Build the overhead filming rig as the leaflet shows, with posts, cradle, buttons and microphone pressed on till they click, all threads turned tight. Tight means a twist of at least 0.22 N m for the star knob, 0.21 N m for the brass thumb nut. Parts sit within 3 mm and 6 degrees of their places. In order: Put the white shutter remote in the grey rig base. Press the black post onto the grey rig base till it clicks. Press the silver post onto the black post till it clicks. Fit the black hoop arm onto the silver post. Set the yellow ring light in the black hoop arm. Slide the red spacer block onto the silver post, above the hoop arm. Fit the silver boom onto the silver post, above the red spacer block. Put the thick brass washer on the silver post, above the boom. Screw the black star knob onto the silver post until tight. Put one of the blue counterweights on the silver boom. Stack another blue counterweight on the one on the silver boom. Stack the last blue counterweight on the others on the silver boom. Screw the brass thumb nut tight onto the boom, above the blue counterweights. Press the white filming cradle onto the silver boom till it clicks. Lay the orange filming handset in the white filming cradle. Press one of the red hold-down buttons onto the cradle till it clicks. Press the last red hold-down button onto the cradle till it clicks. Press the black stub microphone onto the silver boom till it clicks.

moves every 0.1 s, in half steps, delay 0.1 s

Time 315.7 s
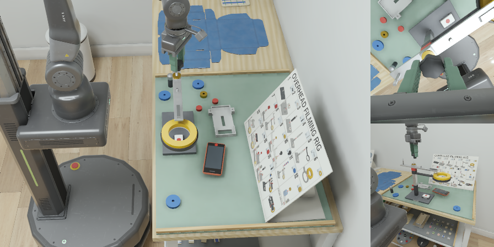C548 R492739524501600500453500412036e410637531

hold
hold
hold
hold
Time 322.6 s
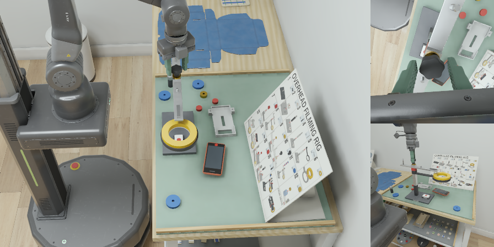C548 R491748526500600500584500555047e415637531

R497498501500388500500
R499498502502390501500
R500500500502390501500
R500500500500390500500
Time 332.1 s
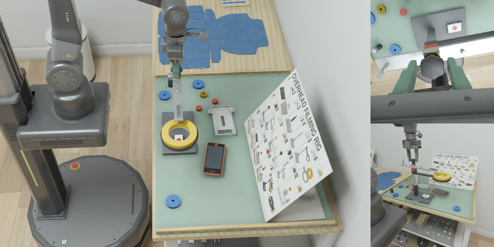C548 R491748526500600500495500400046e415637531

R498500499500500500490
R500500500500500500490
R500500500500526500490
R497500501500570500500
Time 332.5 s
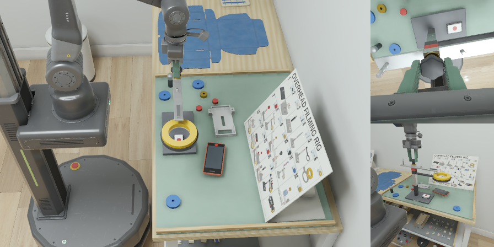C548 R491748526500600500493500400036e415637531

R497500501500600500500
R500500500500610500500
R500500500500610500500
R500500500498610499500
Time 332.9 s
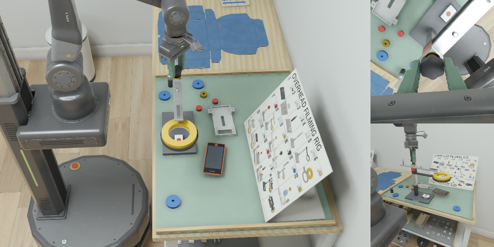C548 R491748526500600500427500432036e415637531

R498500499498610499500
R498500499500610500500
R500500500500610500500
R500500500498610499500
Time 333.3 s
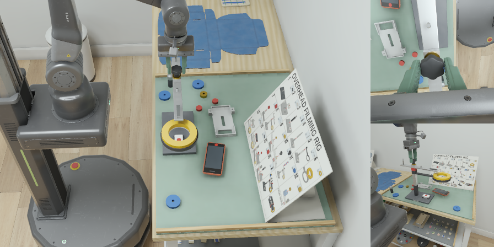C548 R491748526500600500400500509036e415637531

R500500500498610499500
R500500500498610499500
R500500500498612499500
R498500499498612499500
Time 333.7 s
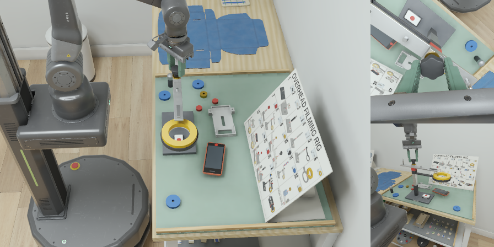C548 R491748526500600500440500580036e415637531

R498500499498610499500
R500500500498610499500
R500500500497610501500
R498500499497610501500
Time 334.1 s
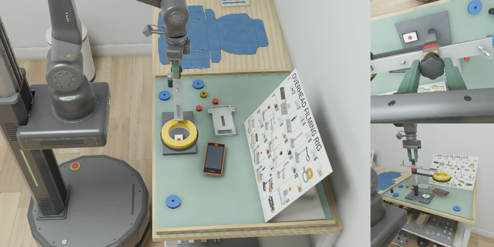C548 R491748526500600501520499598036e415637531

R498500499498610499500
R498500499497610501500
R498500499499610502500
R498500499499610502500
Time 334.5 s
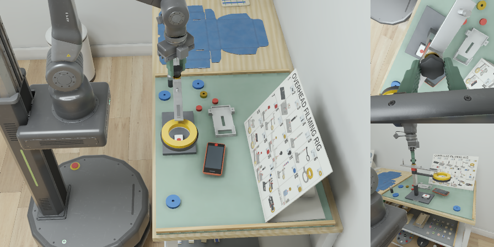C548 R491748526500600501586499551036e415637531

R498500499499610502500
R498500499499610502500
R498500499499612502500
R498500499499612502500
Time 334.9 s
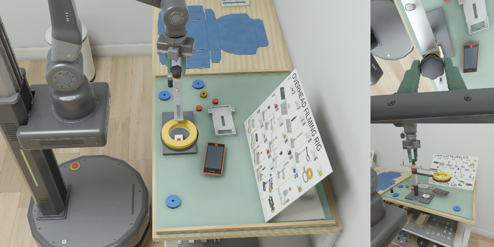C548 R491748526500600500595500470036e415637531

R498500499499610502500
R498500499500610500500
R498500499500586500500
R500500500500540500500
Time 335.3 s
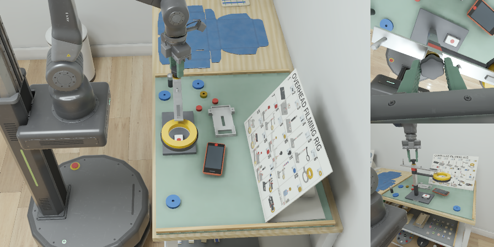C548 R491748526500600500543500410036e415637531

hold
hold
R498500499500500500510
hold
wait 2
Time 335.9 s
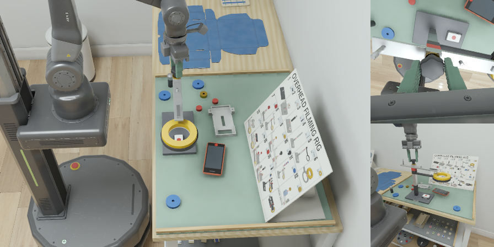C548 R491748526500600500534500406036e415637531

hold
hold
R499498502500492500500
R499498502500454500500
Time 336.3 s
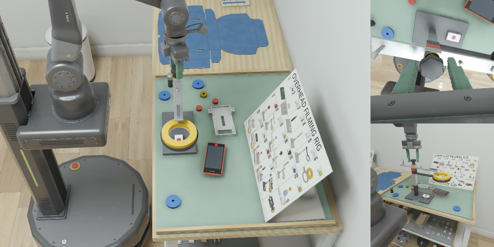C548 R491748526500600500535500406046e415637531

R500500500500412500500
R500500500500394500500
R500500500500390500500
R498498499500390500500
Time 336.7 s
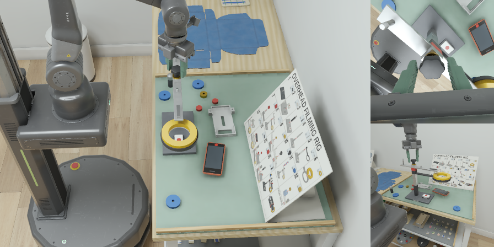C548 R491748526500600500584500446046e415637531

R497498501500390500500
R497500501500390500500
R500500500500390500500
R500500500499390502500
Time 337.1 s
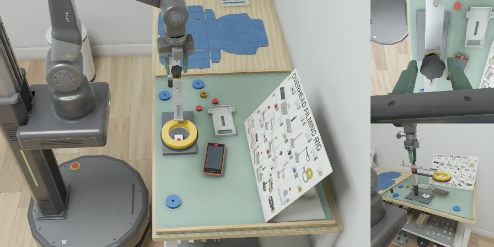C548 R491748526500600500596500527046e415637531

R500500500499390502500
R500500500502390501500
R498498499502390501500
R498498499500390500500
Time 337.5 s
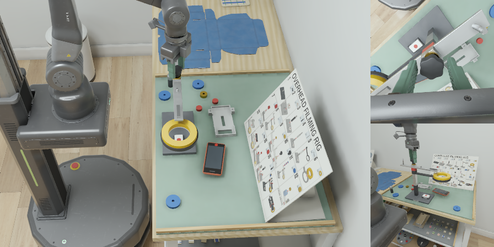C548 R491748526500600500544500590046e415637531

R499500502500390500500
R499500502500390500500
R500500500500390500500
R498498499500390500500
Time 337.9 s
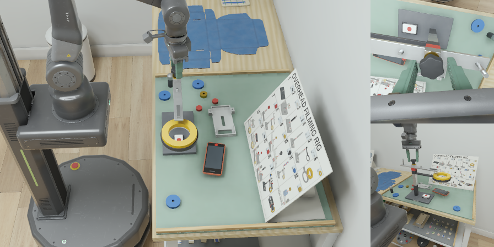C548 R491748526500600500462500593046e415637532

R498498499500390500500
R498500499500390500500
R500500500500390500500
R500500500500390500500
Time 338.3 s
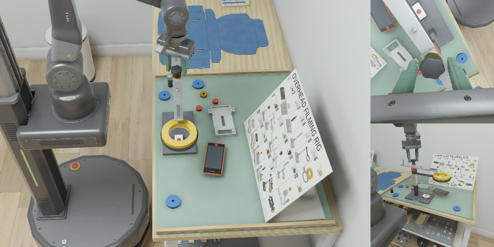C548 R491748526500600500406500534046e415637531

R499500502500390500500
R497500501500390500500
R498498499500390500500
R498498499500390500500
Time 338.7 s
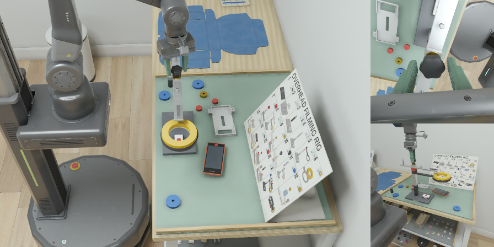C548 R491748526500600500412500452046e415637532

R500500500500390500500
R500500500500390500500
R500500500500396500460
R498500499500436500460
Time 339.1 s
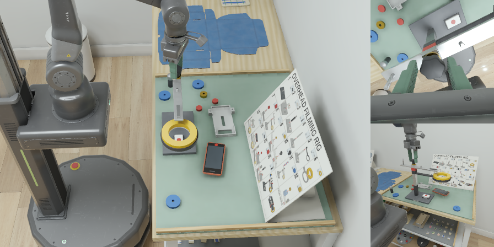C548 R491748526500600500476500403046e415637531

R497500501500478500460
hold
R500498500
R500498500500500500490
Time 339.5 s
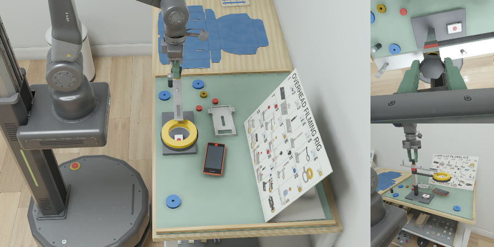C548 R491748526500600500495500400036e415637531

R500498500500508500490
R500498500500548500490
R500498500500588500500
R500498500500606500500
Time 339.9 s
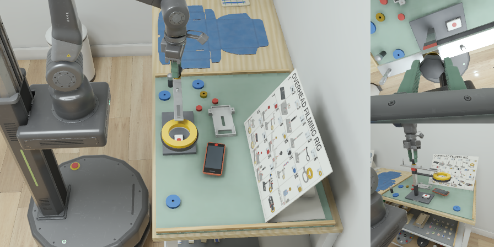C548 R491748526500600500471500404036e415637531

R500498500500610500500
R500498500500610500500
R500498500500610500500
R498498499498610499500
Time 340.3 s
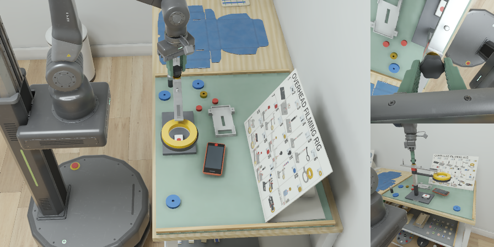C548 R491749526500600500410500457036e415637532

R498498499498610499500
R500498500498610499500
R500498500500610500500
R498498499498610499500
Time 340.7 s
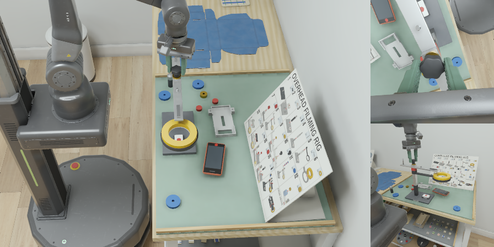C548 R491749526500600500408499539036e415637532

R498498499498610499500
R498498499498610499500
R498498499498610499500
R498498499498610499500
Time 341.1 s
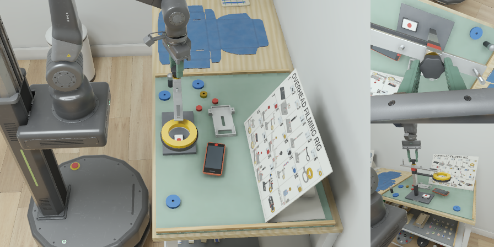C548 R491749526500600501467499594036e415637531

R498498499498608499500
R498498499497598501500
R498498499497584501500
R498498499497574501500
